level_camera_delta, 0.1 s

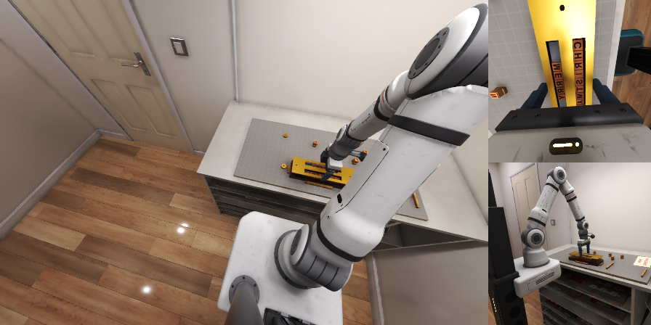R 364 646 371, 0 100 0, -25 0 -97, 90. Base. Camera 1574, 0 84 54, 100 0 0

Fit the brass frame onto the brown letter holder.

R500501500500500500490
